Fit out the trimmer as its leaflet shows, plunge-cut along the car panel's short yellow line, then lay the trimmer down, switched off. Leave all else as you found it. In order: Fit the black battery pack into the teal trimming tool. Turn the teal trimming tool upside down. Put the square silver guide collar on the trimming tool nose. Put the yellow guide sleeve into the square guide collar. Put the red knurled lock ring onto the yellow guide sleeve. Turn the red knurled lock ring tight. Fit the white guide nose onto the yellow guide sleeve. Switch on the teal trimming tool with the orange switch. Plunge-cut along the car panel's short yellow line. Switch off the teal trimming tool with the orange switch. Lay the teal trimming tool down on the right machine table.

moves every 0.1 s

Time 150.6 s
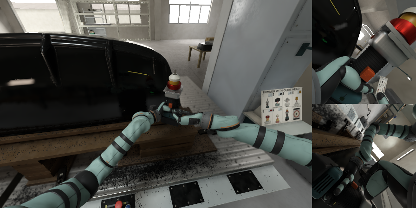C535 R522586356452500588412502452000t518537567i515540604m505536563e614573279 L529592373600500503503499400021t507489606i521453599m504458599e441619295 E511534

R490498510
R497497509
R500496507
R501495506
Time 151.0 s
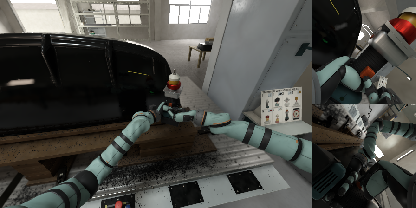C535 R518585362452497588412503452000t518537567i514540605m505536563e610575283 L528592373600500503503499400021t507489606i521453599m504458599e441619295 E511534

R501493505
R501491503
R501489501
R500488499i500498499
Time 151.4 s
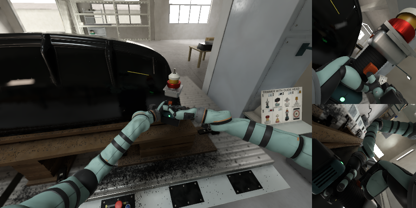C535 R518583363452497588412503452000t518537567i514542605m505536563e610572283 L528592373600500502502498400021t509488606i521452599m504458599e440619296 E511534

R499491495
R498494490
R502496485501500500500i500499500
R507498481i500499500
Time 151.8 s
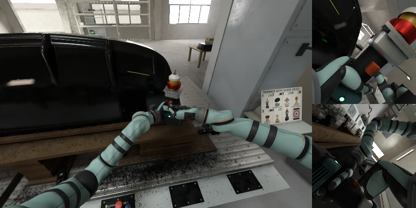C535 R519581360453497588412503453000t518537567i515538604m505536563e612572282 L528592373600500503503499400020t507488606i521453599m504458599e441619295 E511534

R509498482i500501500
R510498486i500502501
R506498492
hold
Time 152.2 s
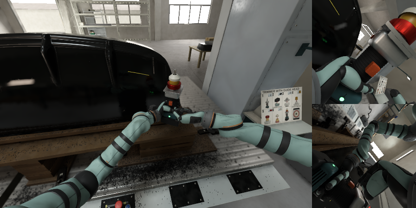C535 R522581355452496588412503453000t518537567i515540605m505536563e616572278 L528592373600500503503499400020t507488606i521453599m504458599e441619295 E511534

hold
hold
R498498497
hold
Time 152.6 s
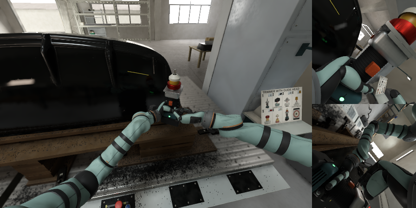C535 R522581355452496588412503452000t518537567i515541605m505536563e617572277 L528592373600500503503499400020t507488606i521453599m504458599e441619295 E511534

R503498496
R509498494499500500500 L499495497
R518498491497500499500 L498493496497501499500
R528498488495499499500 L495489495493504496500
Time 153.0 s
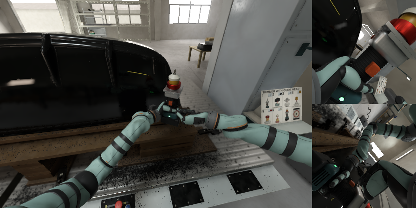C535 R525581353452498588412503452000t518537567i515541605m505536563e620570274 L528591373600499503503498400020t507488606i521453599m504458599e441619295 E511534

R535498487495499499500 L492484493489506492500
R536498486494499498500 L489478491485509487500
R531497488495499498500 L486475490482510484500
R521497491497499499500 L485474489481511484500
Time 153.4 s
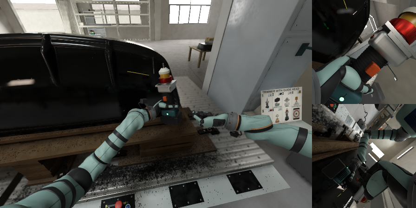C535 R542582349451507587413500451000t518537567i515541605m505536563e627562265 L524583369597478493488476404020t507488606i521453599m504458599e434617297 E511534

R511498494 L486474489481511483500
R504499497499500500500 L486474490480511483500
L486474489480512484500
L487473488481512483500
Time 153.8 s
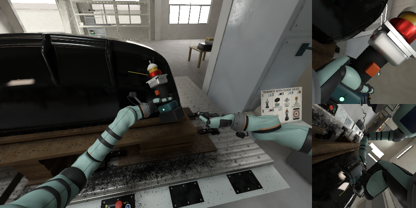C535 R545582348451509587413499451000t518537567i515541605m505536563e629561263 L517573365586449489463455418020t507488606i521453599m504458599e430616297 E511534

L488473489481511483500
L489473490481511483500
L490473492481511483500
L491473493481511483500
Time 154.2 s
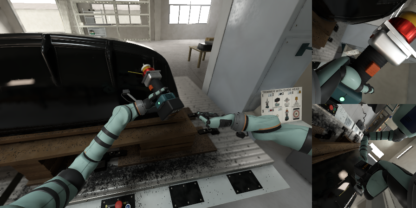C535 R545582348451509587413500451000t518537567i515541605m505536563e629561263 L512562362566425495437448442020t508488606i521453599m504458599e429617296 E511534

L491472494481511483500
L491472494481511483500
L491472494481511483500
L492471494481511483500
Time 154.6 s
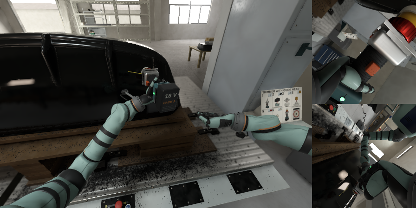C535 R545582348451509587413500451000t518537567i515541605m505536563e628561263 L507551361543411511416455469020t508488606i521453599m504458598e430617296 E511534

L492471494481511483500
L491472494482510484500
L492477498485509486500
L493484504489507490500
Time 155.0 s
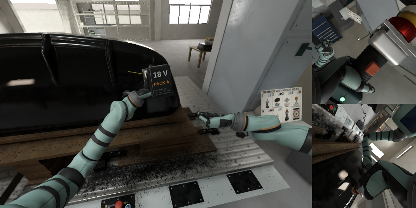C535 R545582348451509587413500451000t518537567i515541605m505536563e629561263 L503542360523408531404473494020t509489606i521453599m504459598e430616297 E511534

L494491511493504494500
L496497516
L498500515
L498500510
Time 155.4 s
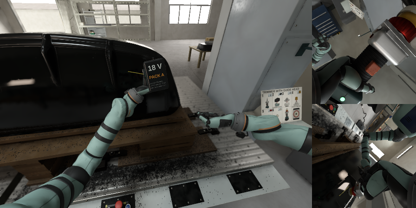C535 R545582348451509587413500451000t518537567i515541605m505536563e629561263 L501542367519409536402479499020t509489606i521453599m504459598e434616298 E511534

L499498504
hold
hold
L499494498499500500500
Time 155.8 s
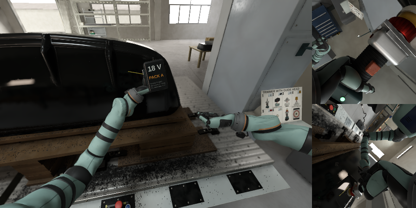C535 R545582348451509587413500451000t518537567i515541605m505536563e629561263 L500543368519409536402479499020t509489606i521453599m504459598e435616298 E511534

hold
L500495499500500500500
hold
hold
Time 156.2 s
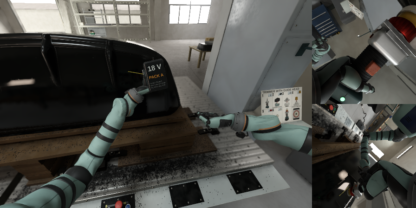C535 R545582348451509587413500451000t518537567i515541605m505536563e629561263 L500543369519409537402479499020t509489606i521453599m504459598e435616298 E511534

hold
hold
R499498496 L499493496
hold
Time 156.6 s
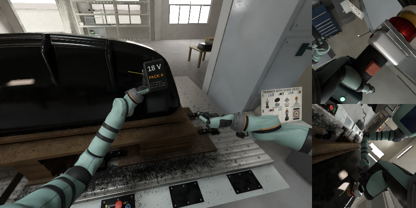C535 R545582348451509587413500451000t518537567i515541605m505536563e629561263 L500543369519409537402479499020t509489606i521453599m504459598e435616298 E511534

hold
L500494498
hold
L500495499
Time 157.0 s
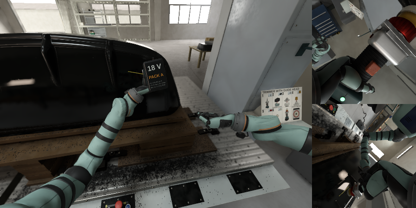C535 R545582347451509587413500451000t518537567i515541605m505536563e629561263 L500543368519409537402479499020t509489606i521453599m504459598e435616298 E511534

L499496503501500500500
L498498508
L497501516501499500500
L496503522
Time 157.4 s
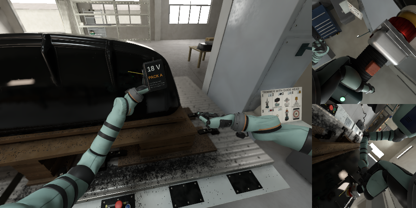C535 R545582347451509587413500451000t518537567i515541605m505536563e629561263 L499544373518408535402480498020t509489606i521453599m504459598e438616299 E511534

L497502520501499500500
L497500514
L498498508
L499496504500499501500
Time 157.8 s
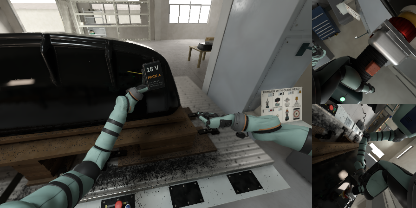C535 R545582347451509587413500451000t518537567i515541605m505536563e629561262 L498547380518408535402480497020t509489606i521453599m504459598e442614301 E511534

L499495502
L499496503
L499496503
L499496502
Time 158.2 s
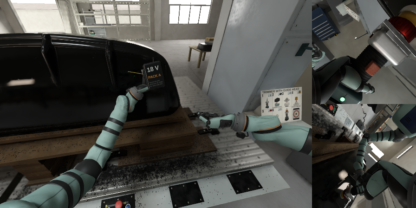C535 R545582347451509587413500451000t518537567i515541605m505536563e629561263 L498548382518408535402480496020t509489606i521453599m504459598e443613302 E511534

L499496502
hold
hold
hold
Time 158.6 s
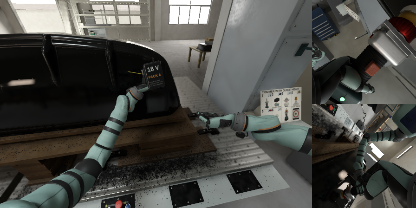C535 R545582348451508587413500451000t518537567i515541605m505536563e628561264 L498548383518408535402480496020t508488606i521453599m504459598e442613303 E511534

L497496501
L495495501
L493495501e502500500
Re499496502 L492494500
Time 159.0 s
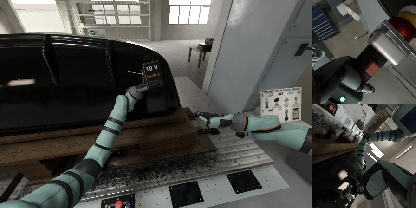C535 R545582348451508587413500451000t518537567i515541605m505536563e628561264 L497547383518408535402480497020t509489606i521453599m504459598e443613303 E511534

L492494500
L490493500
L490494499
L490493499
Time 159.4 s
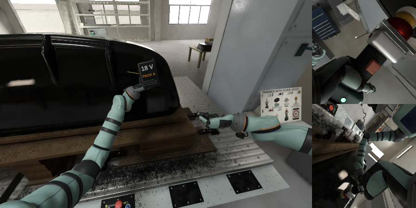C535 R545582348451509587413499451000t518537567i515541605m505536563e628560264 L494547382518408535402480498020t512489607i521452599m504459598e441614302 E511534

L490493499
L490493499
L490493499
L490494499
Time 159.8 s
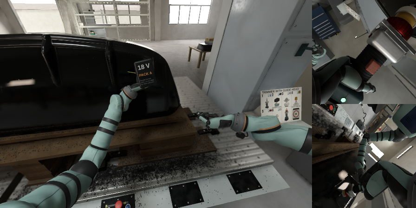C535 R545582348451509587413500451000t518537567i515541605m505536563e628560264 L491546382518408535402480498020t512489607i521452599m504459598e439613302 E511534

L490494499
L490493499
L490493499
L491494499
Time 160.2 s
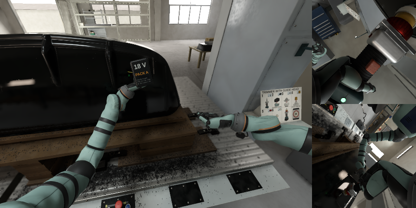C535 R545582348451509587413500451000t518537567i515541605m505536563e628560264 L488545381518408535402480498020t512489607i521452599m504459598e436614302 E511534

L491494499
L491493499
L490493499
L490494499
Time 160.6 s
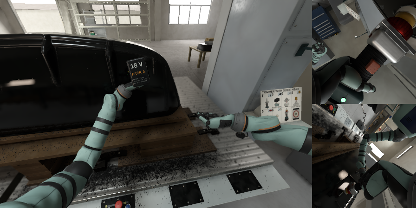C535 R545582348451509587413500451000t518537567i515541605m505536563e628560264 L485544381518408535402480498020t512489607i521452599m504459598e434613301 E511534

L491494499
L491494499
L490494499
L490493499
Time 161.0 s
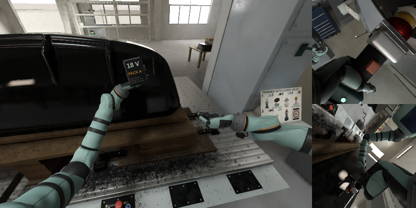C535 R545582348451509587413500451000t518537567i515541605m505536563e628560264 L482544380518408535402480498020t512489607i521452599m504459598e432613301 E511534

L491493499
L491494499
L491494499
L490493499
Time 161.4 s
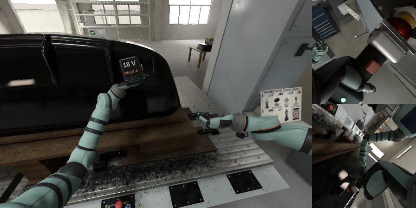C535 R545582348451509587413500451000t518537567i515541605m505536563e628560264 L480543379518408535402480498020t512489607i521452599m504459598e430613300 E511534

L490493499
L491494499
L491494499
R499498498 L491494499
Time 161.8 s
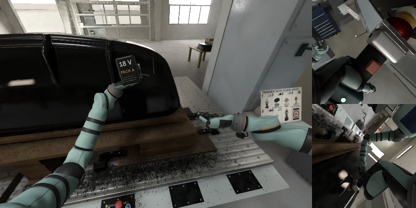C535 R545582348451509587413500451000t518537567i515541605m505536563e628560264 L477542379518408535402480498020t512489607i521452599m504459598e428613300 E511534

L491494499
L491494499
L491493499
L491493499
